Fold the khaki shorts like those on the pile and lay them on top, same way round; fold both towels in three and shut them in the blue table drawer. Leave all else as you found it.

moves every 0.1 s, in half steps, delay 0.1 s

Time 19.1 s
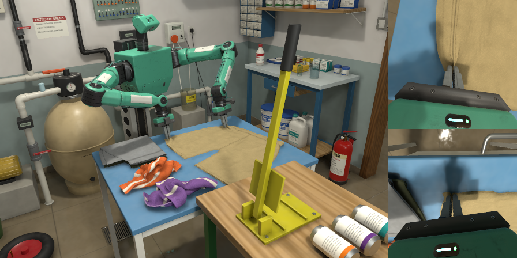C524 R453689647517596479578500562005e371607607 L535689678516597480422500437004e550591768

R493478514502500502500 L493476514
R488472523 L488470523e501478514
R484474530502500502500 L484474530502502502500e501478514
R482482534502500502500 L482482534505500503500
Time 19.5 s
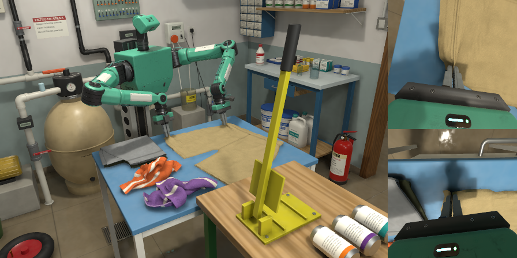C524 R451685650516597481578500562005e371605607 L534685680516597480422500437004e551588770

R482488534503500504500 L481488535505500503500
R483490536503500504500 L481492535503500504500
R481490537502500502500 L481492535502500502500
R481492537502500502500 L482492534502500502500
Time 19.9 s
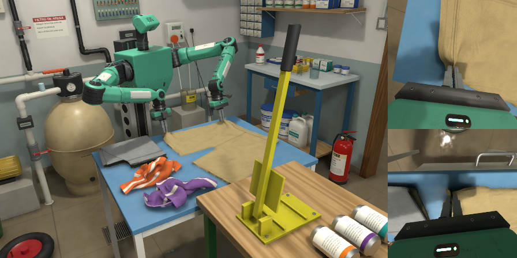C524 R448682656514597482578500562005e372604607 L530682687514597482422500438004e551585775

R485494528502500502500 L483492528502500502500
R489496518 L490496520
R494498511 L494498511
hold
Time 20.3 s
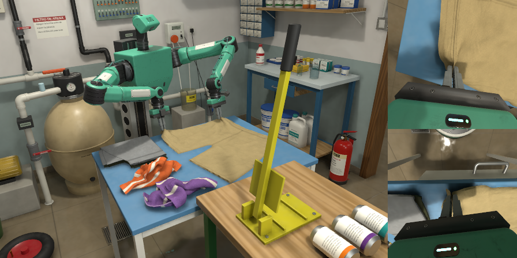C524 R444681662513598484578500562005e374605607 L527681693513598484422500437004e552584779

R500498502
hold
hold
hold
R500484500 L500492500
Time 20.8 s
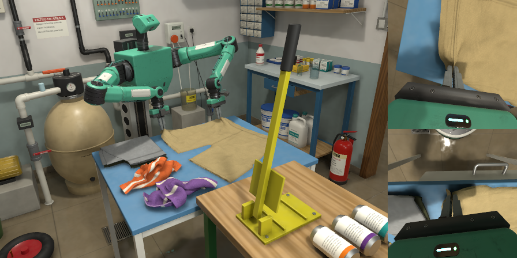C524 R444681663513598484578500562005e374605607 L527681693513598484422500437004e552584779

R502466500 L502484500e498490500
R504450497 L502476498e496486499
R507442493 L503474495e495486497
R510436488 L505472493
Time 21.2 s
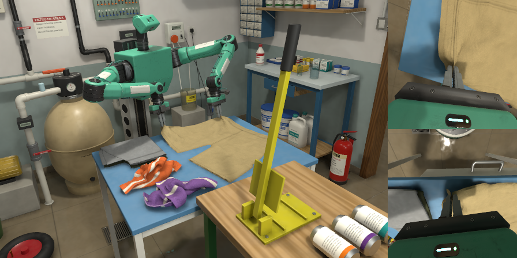C524 R446672661513598484578500563005e372599607 L527677692513598484422500437004e551582779

R511436485e491464504 L505470493
R513438485e488462502 L505470493
R515438485 L506468491
R516438480502500500500 L506468491
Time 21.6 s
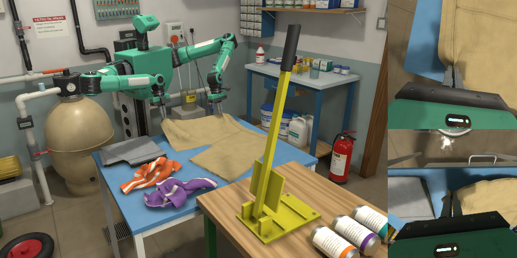C524 R448660658513598484578500562005e370593608 L528672691513598484422500437004e551579779

R516440478502500502500 L508470490502500502500
R518444476 L508472490
R521444475 L508472490
R523446473502500502500 L510470490500500502500
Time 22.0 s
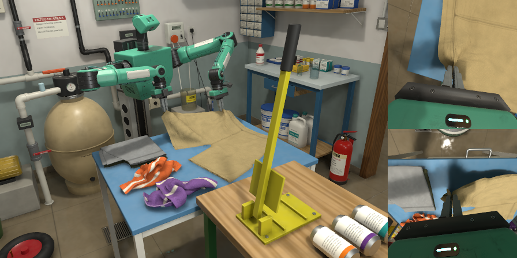C524 R452648653512598485578500563005e369588609 L530666688512598485422500438004e550577779

R523446471e501478504 L510470490
R524448469e505478505 L510472490502500500500
R526450468500500500500e511482504 L510472490502500500500
R528454466e515486503 L511472485502500502500
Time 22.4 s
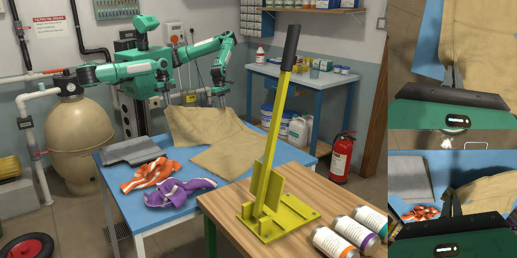C524 R458637646511598486578500563005e369584610 L532660685512598486422500438004e550576779

R529458463502500502500e517488503 L513474485
R529460461e517488503 L513478485
R531460461 L513476485502500502500
R533462461500500500500 L513476485
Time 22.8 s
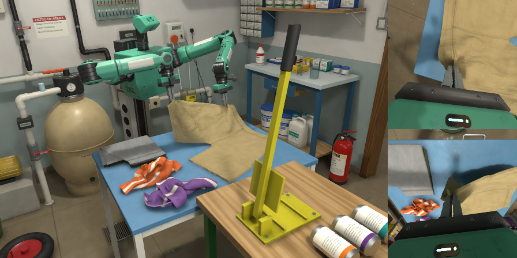C524 R464628638510599488578500563005e371581610 L535655681510599487422500438004e549574777

R532466459 L515478485
R534468456500500502500 L515480483500500500500
R534470458 L513482483502500502500
R526478468502500500500 L512486487
